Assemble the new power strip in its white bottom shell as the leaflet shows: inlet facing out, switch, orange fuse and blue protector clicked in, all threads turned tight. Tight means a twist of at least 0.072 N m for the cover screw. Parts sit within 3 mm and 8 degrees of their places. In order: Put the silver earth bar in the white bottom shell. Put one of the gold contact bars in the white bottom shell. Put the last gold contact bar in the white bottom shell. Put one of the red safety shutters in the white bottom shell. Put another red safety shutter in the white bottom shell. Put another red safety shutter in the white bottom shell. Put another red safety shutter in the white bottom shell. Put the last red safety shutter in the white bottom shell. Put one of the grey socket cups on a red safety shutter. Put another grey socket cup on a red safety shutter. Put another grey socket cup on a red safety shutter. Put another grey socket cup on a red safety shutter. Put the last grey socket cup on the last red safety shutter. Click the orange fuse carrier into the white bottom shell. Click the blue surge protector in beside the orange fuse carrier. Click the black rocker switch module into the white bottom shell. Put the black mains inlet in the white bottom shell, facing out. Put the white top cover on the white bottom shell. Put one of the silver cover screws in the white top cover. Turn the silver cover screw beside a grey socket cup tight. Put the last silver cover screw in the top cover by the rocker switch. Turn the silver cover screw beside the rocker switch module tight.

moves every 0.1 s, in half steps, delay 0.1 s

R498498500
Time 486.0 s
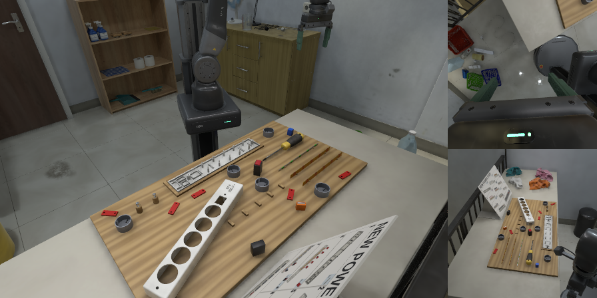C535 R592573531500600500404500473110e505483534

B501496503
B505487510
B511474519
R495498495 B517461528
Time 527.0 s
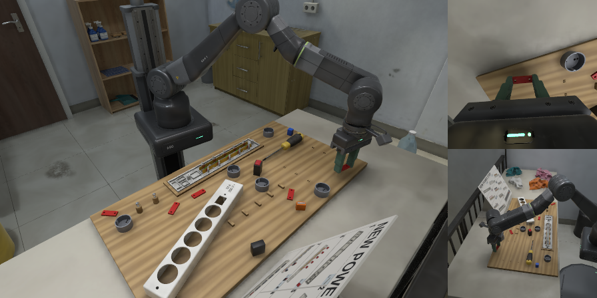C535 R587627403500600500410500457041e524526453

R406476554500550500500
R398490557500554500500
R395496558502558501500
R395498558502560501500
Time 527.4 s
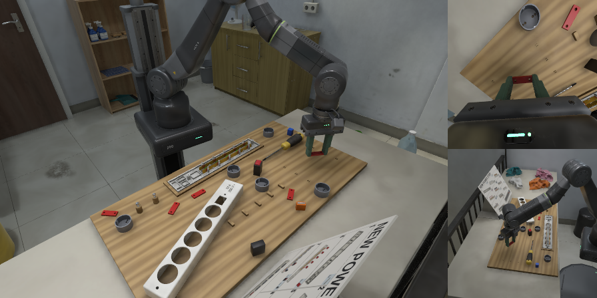C535 R567622414500600500400500495041e512509460

R395498558500560500500
R395498558500560500500
R395498558502560501500
R395498558502554501500
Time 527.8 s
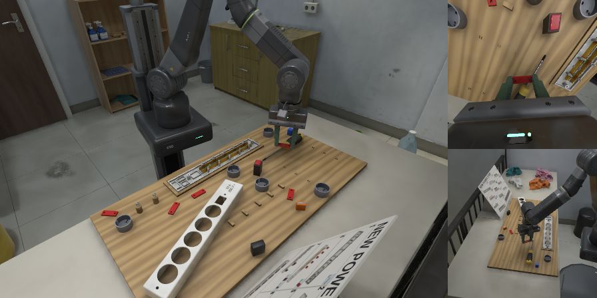C535 R542622428500600500410500544041e495495469

R397500559499548502500
R400504556499542502500
R410510549500536500500
R439520534500528500500
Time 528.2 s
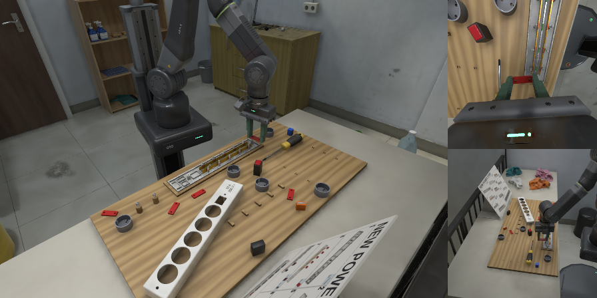C535 R523623439500600500427500568041e486489474

R470524517502520501500
R491516505
R497506501500502500500
hold
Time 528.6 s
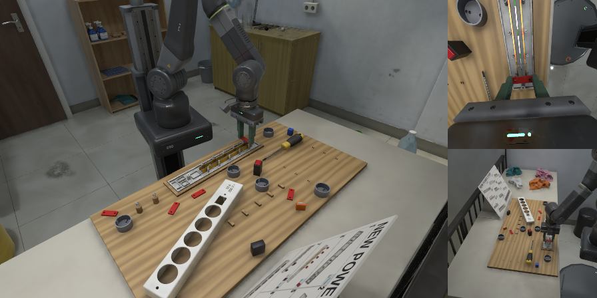C535 R518627442500600500435500576041e484489475

hold
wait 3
R501500498
hold
hold
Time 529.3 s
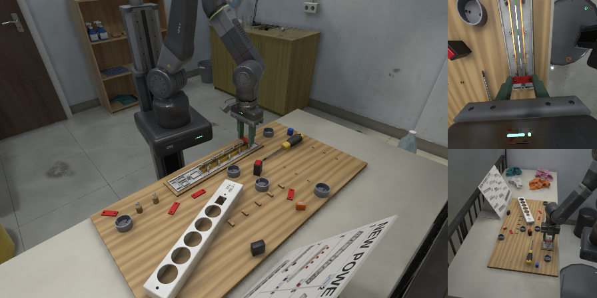C535 R518627442500600500435500576041e485489475

hold
R497500501
R498506499
R498510499
R498510499
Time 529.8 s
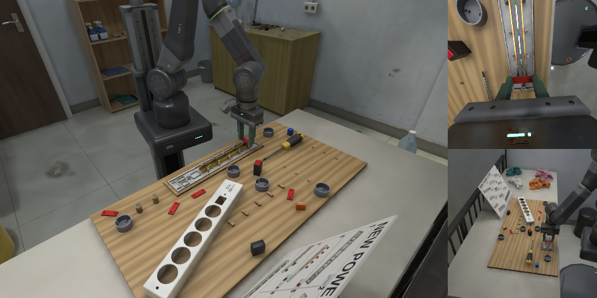C535 R518628442500600500435500576041e486489475

R497510501
R500510500
R500508500
hold
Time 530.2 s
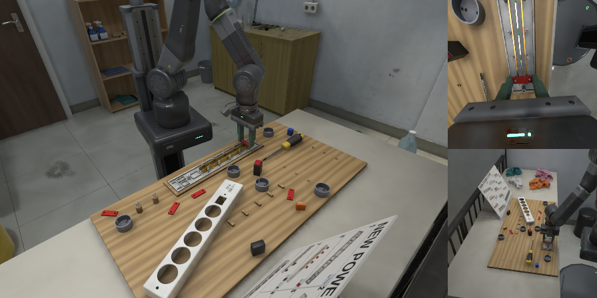C535 R518630442500600500435500576041e487490474

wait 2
R498500499500500500510
R498500499500500500509
hold
R499498502
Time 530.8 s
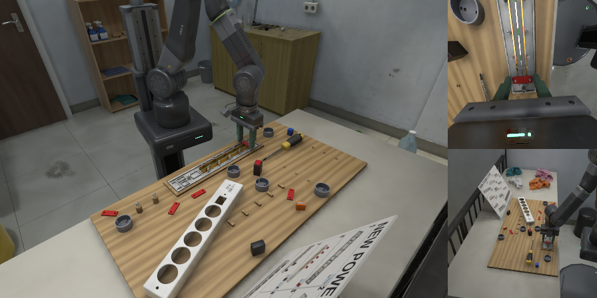C535 R518631442500600500435500576051e488491474

R499498502
hold
hold
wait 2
R498482499
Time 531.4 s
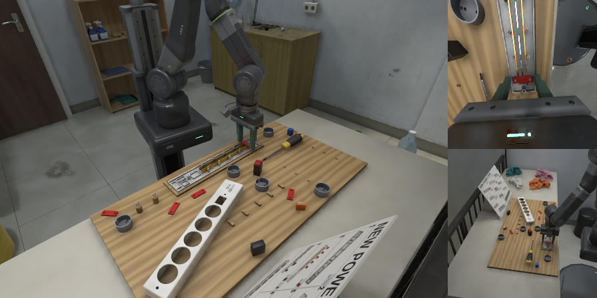C535 R518631442500600500435500576050e488490474

R500464496500498500500
R510454472500490500500
R524454443500482500476
R535468417500480500500
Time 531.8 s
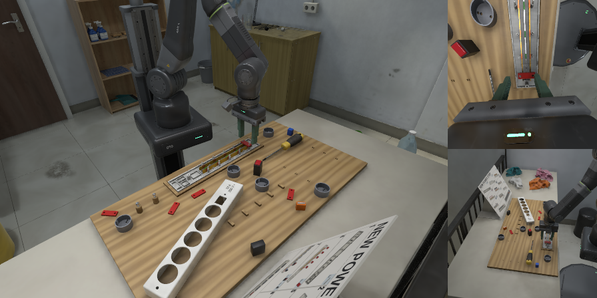C535 R520622436500600500430500572050e483488474

R543486405500480500500
R545498400500478500500
R543500399500476500500
R543498399498476499500
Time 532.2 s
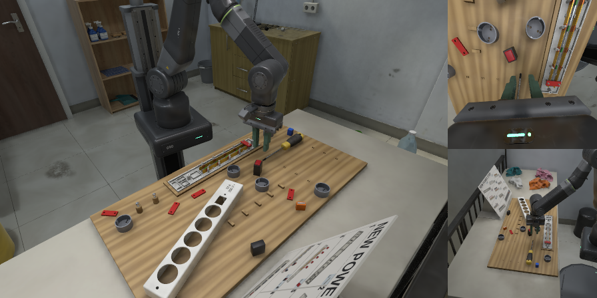C535 R529620417500600501421499561026e487492466

R543498399498476499500
R545502400498478499500
R544506401500480500500
R537520412500480500500
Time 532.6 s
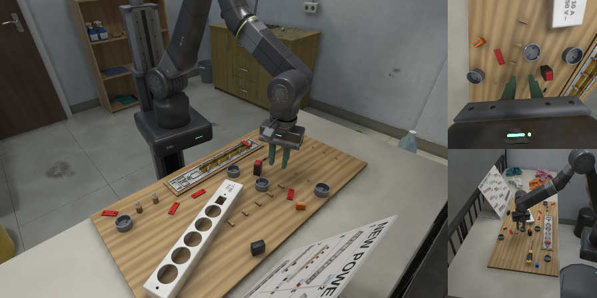C535 R540621393500600501411499545026e497504450

R531536426498480499500
R518540455498486499500
R507534484498492499500
R500518500
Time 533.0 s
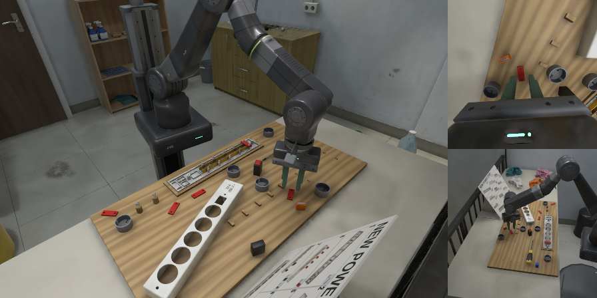C535 R544628382499600501406499535026e502512442

R499506502
hold
hold
R499510502
R501522503
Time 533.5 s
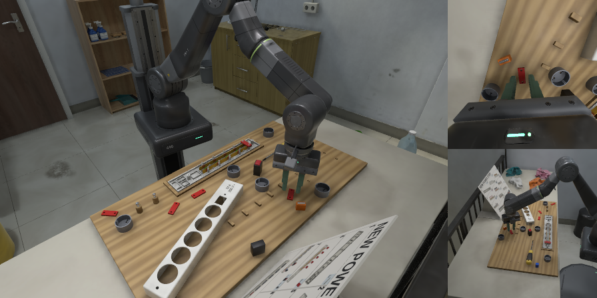C535 R545630382500600500406500535026e504514441

R502524501
R500518500
R497510501
hold
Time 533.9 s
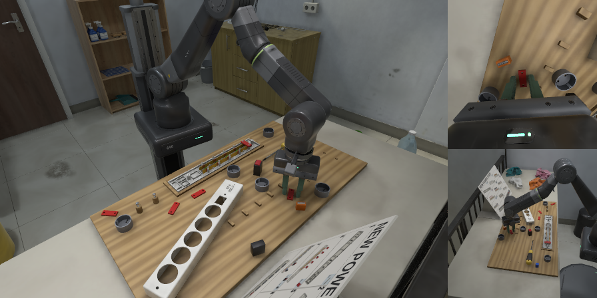C535 R545634382500600500406500535026e505516440

hold
R499498502500500500474
hold
hold
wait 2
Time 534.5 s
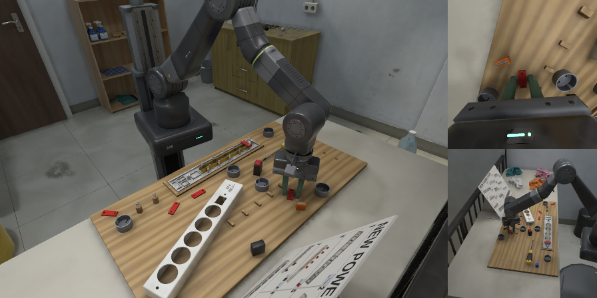C535 R545635382500600500406500535017e505516440

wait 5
R497498501
hold
hold
R497484501500498500500
R496466505500494500500
R488444517501482498500
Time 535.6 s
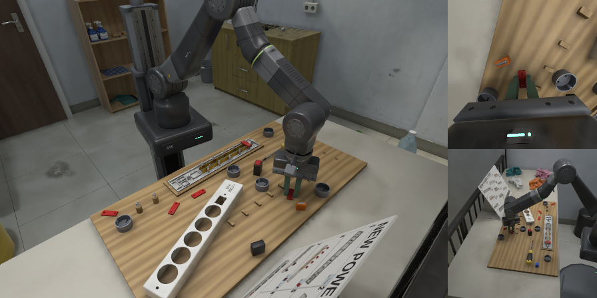C535 R545633382500600500406500534015e504514441

R476432535501468498500
R459442558500458500500
R444462580499454502500
R438482590500450500500
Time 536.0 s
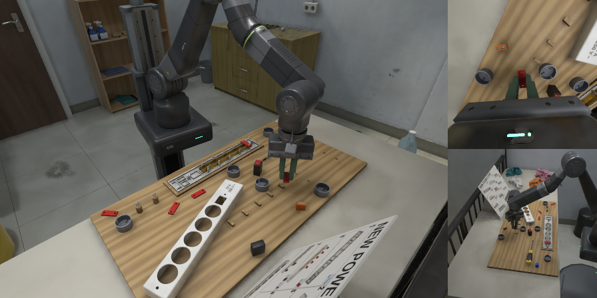C535 R539621391500600500400500509015e495502451

R434494593502450501500
R434500593502450501500
R434500593500450500500
R434498593500454500500
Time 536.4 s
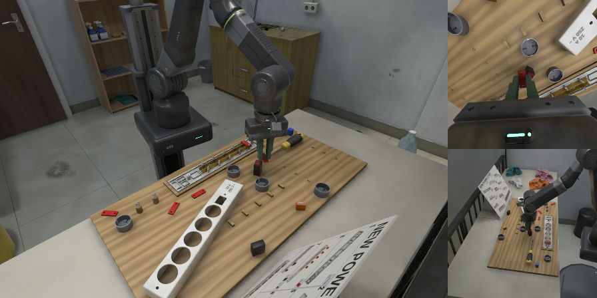C535 R527620409500600500403500476015e488494460

R434502593502458501500
R439512587502462501500
R449524576500464500500
R468530547500474500500
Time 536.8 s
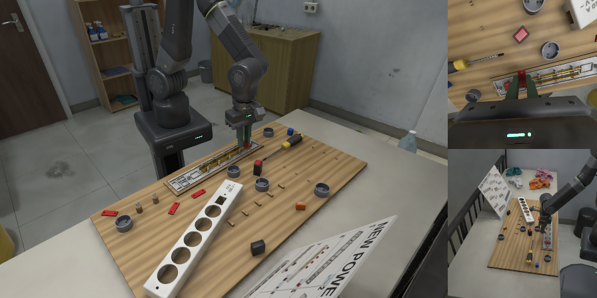C535 R513621428500600500415500447015e479488471

R485530519502484501500
R496520505
hold
hold
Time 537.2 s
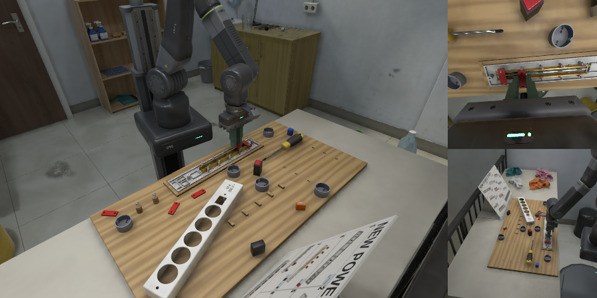C535 R509627435500600500424500435015e481488471

hold
hold
R500502500498500499500
R500508500
R500510500
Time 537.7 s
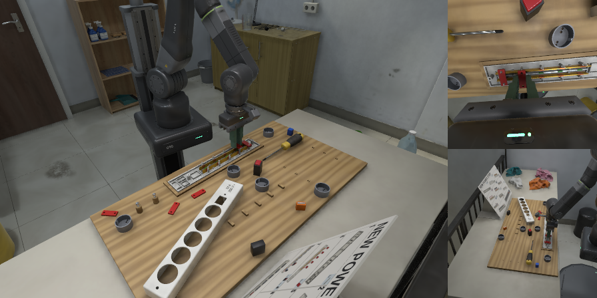C535 R509627435500600500424500435015e482489471

R498510499
R498510499
R498510499
R500508500
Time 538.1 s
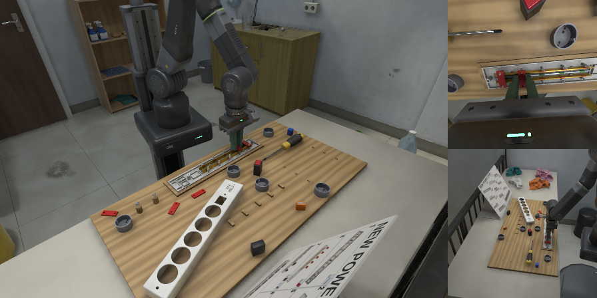C535 R509630435500600500424500435015e483489470

hold
hold
hold
hold
R497500501500500500510
R497500501500500500509
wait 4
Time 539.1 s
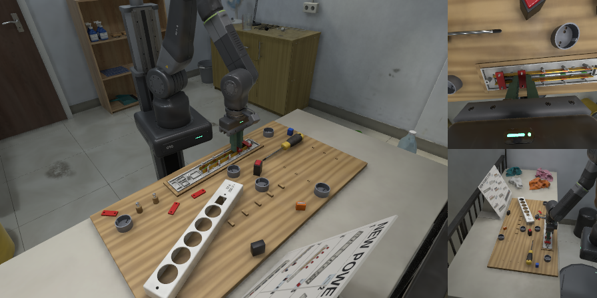C535 R509631435500600500424500435015e484490469

hold
hold
hold
hold
R498482499
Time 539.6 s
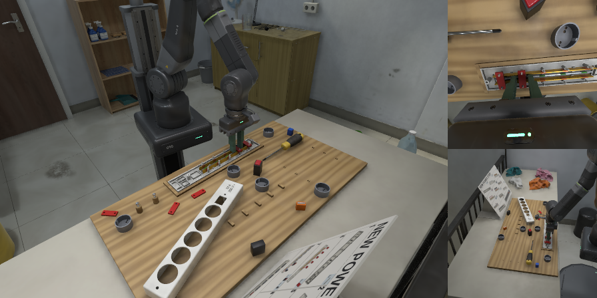C535 R509631435500600500424500435024e484490469

R494468493
R478468466
R459476436500502500528
R446486415
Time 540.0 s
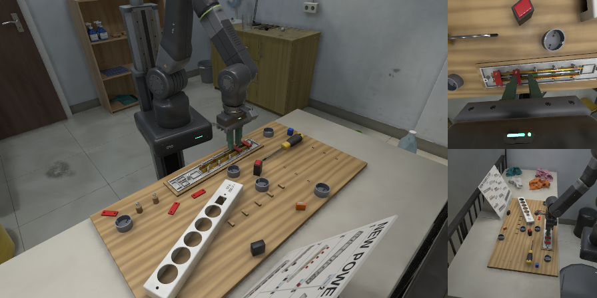C535 R504625427500600500423500436024e478488469

R443494407500502500500
R441500406
R441500408497502501500
R441500408497502501500
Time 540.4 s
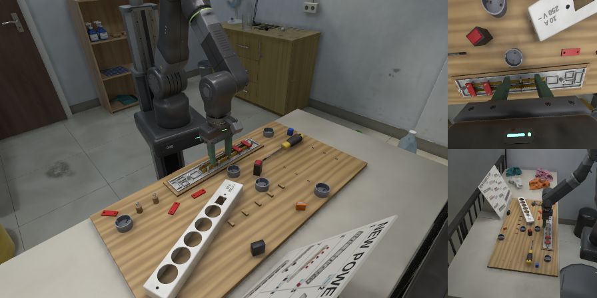C535 R492624407500600500422500437052e473490458

R442502408500502500500
R445508412500502500500
R450516421
R468524449499502502500
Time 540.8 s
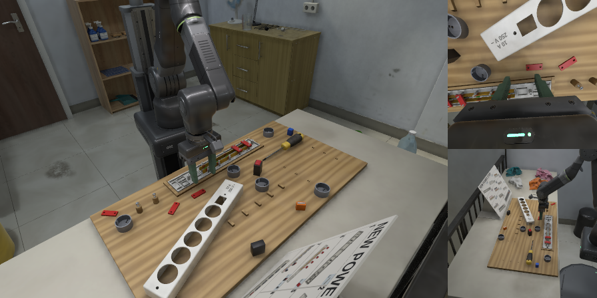C535 R482625390501600500422501438052e471493448

R486526478
R495516496
hold
hold
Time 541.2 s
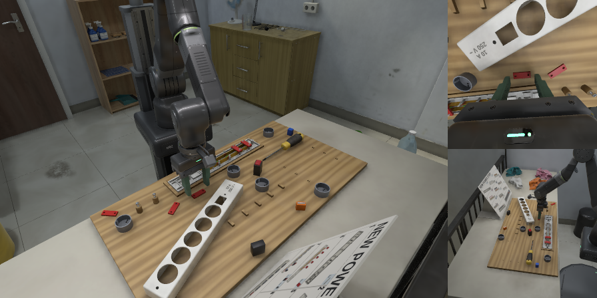C535 R479630385500600500421500438052e470497440

hold
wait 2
R501500503
hold
hold
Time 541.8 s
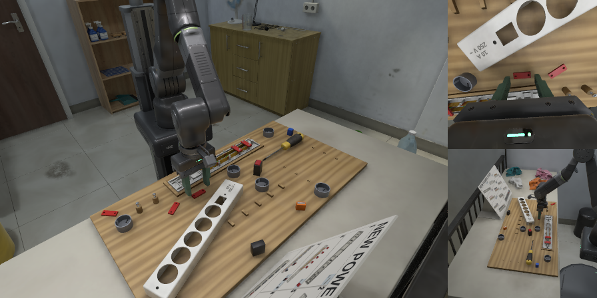C535 R479630385500600500421500438052e471497440

hold
R501510503
R502522501
R502524501
R499520502
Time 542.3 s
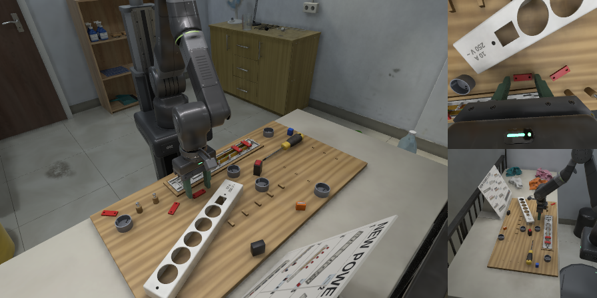C535 R479633385500600500421500438052e472498439

R498510504498500499500
hold
hold
R500500500500500500460
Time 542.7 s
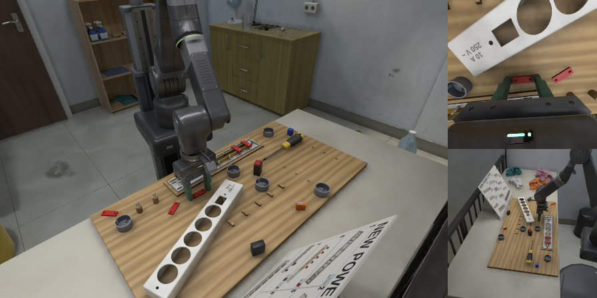C535 R479635386500600499421500438052e472500437

R500500500500500500460
R499500502500500500460
hold
hold
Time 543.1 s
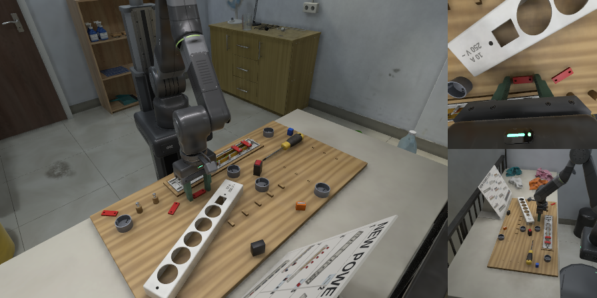C535 R479635386500600500421500438043e472500437

R499500502500500500490
R499500502500500500490
R499500502500500500490
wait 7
R499486502500498500500
R501470503500490500500
R506454516500468500500
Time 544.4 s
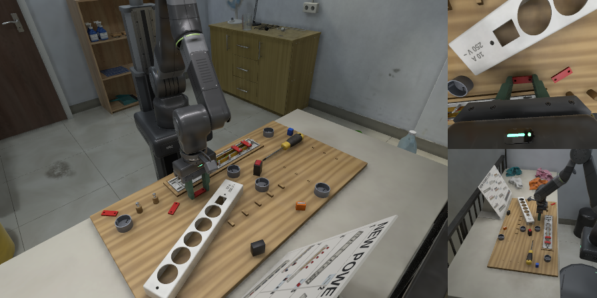C535 R479633386500600500422500437041e472499438

R517446532500442500500
R529454557500422500500
R540470577500410500500
R543484589500406500500
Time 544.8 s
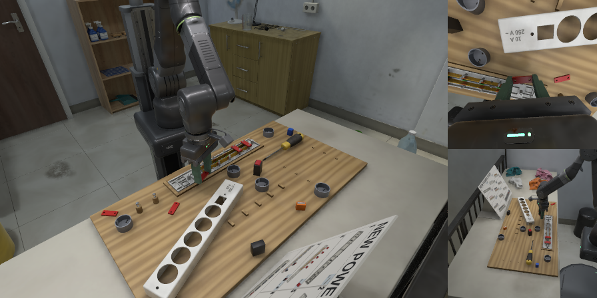C535 R484624394500600500459500409041e470493448

R544494592500408500500
R545500595501414498500
R545502595501420498500
R542506587501426498500
